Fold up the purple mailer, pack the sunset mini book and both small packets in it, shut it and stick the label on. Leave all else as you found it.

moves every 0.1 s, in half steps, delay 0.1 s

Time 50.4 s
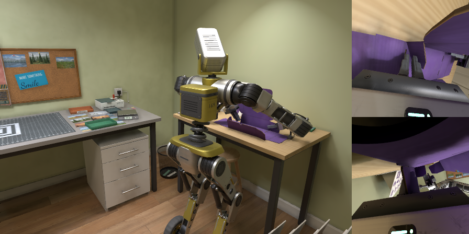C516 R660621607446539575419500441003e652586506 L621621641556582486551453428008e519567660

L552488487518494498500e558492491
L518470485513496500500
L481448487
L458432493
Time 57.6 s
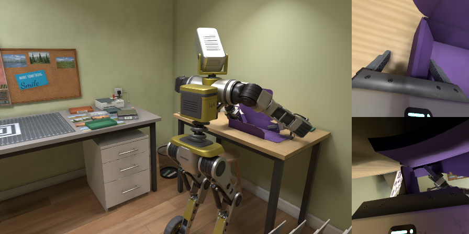C516 R660622607447539575418500442002e652586506 L616626643547583531557499418101e532556659

L504518494504496499460
L503520497504494499460
L503518497503494497460
L499522504506494498469
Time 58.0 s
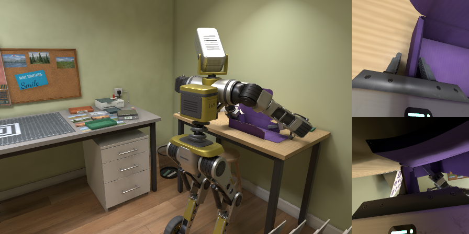C516 R660621607447539575418501442002e652586506 L617626641547583530556498417041e532556659

hold
L496520508
L496512508509496501500
L496502508514498504500
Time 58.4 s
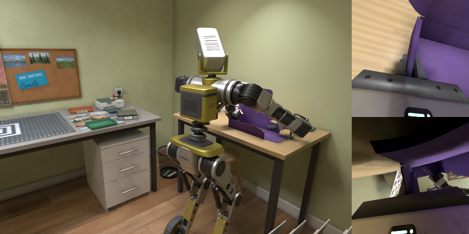C516 R660622607447539575418500442002e652586506 L617626642547583530557498418017e532556659

L496496508515498506500
L497494505514498504500
L499496504511498502495
L501500504
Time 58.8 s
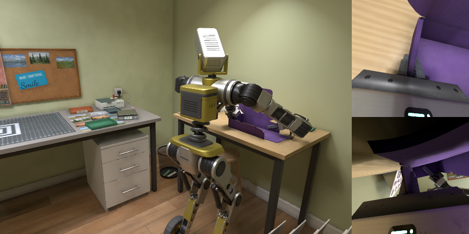C516 R660621608447539575419501442002e652586506 L616625642544583535557503418013e534555659

L503512501507498502496
L503524501
L502532499504498501500
L502538499
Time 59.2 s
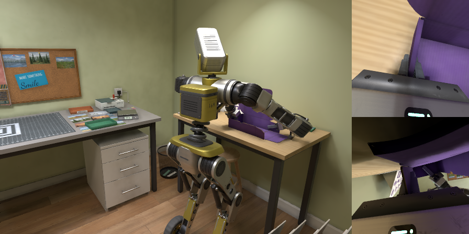C516 R660622607447539575418501442002e652586506 L616625643545582535557504418011e534556659

L500540500
hold
L499522498501496497500
L501506496497496492500e496502501
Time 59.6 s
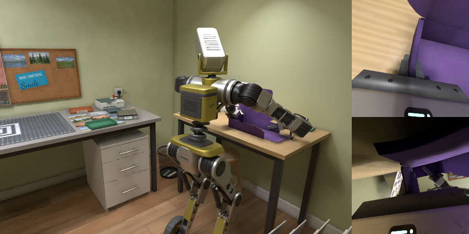C516 R660622607447540575418499443002e652586506 L616626643544583534557504418011e534556659

L501502497
L501504497503498495500
hold
hold
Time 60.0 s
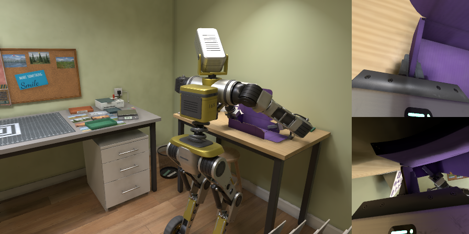C516 R660622607447539575418500442002e652586506 L616626643546583532558500418010e533556659

hold
R504496492501500502510 L501506497501500497495
R513490481501500502507 L501506497501500497495
R528480463 L502506499502498499495
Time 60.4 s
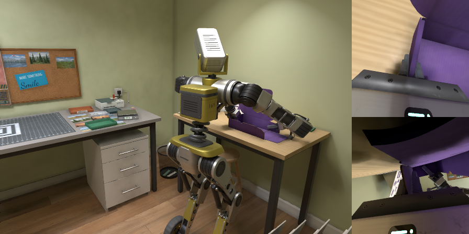C516 R661621606447539575418500442012e652586505 L616626642547582532557500418009e532556659

R539474447
R549466433499498498500e512468460 L502504499501498497500
R548464429501496496500
R530470439504488486500
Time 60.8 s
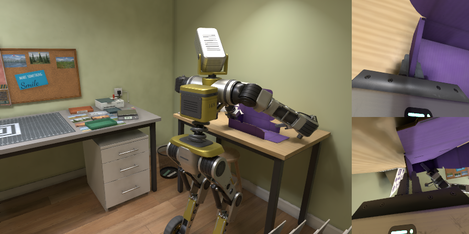C516 R669614594447539575419501442009e654582498 L616626642546583532557500418009e533555659

R507482453509478476500
R488488466511468465500
R478492472513462458500
R472492474514460455500
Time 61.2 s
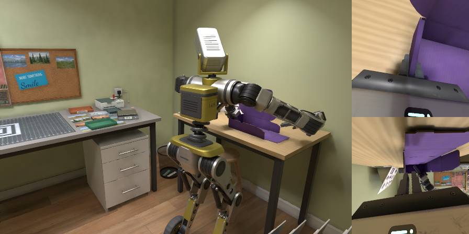C516 R670611585443546568433521429009e655578493 L616626642546583532557500418009e533555659

R472492474516460454500
R471492476516460454500
R471494476514462455500
R473494475514462455500
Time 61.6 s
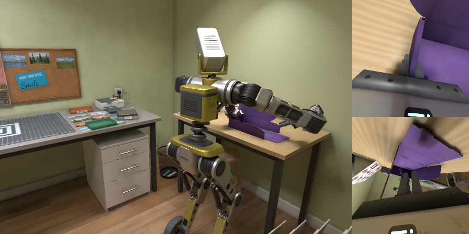C516 R663609579442559557468547418009e655575489 L616626642546583532557500418009e533555659

R472494474514460455500
R472492474515460457500
R473492475515462457500
R468494475511462458500e499472471
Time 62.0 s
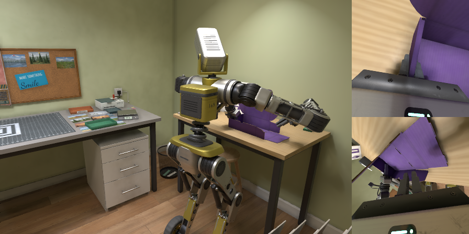C516 R657607574449572548510560421009e655571483 L616626642546583532557500418009e533555659

R462496475506464462500e498474475
R450498477497468467500
R435500477485474475500
R419504479473482484500
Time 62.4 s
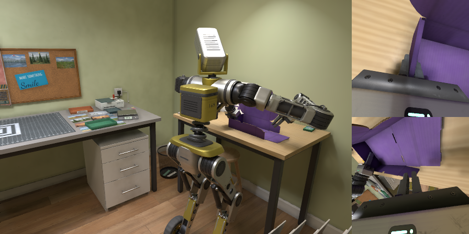C516 R648606568459583538545554429009e654566478 L616626642546583532557500418009e533555659

R411508481465488489500
R411522486465492491500
R422536493473496488500
R449552511487500486500
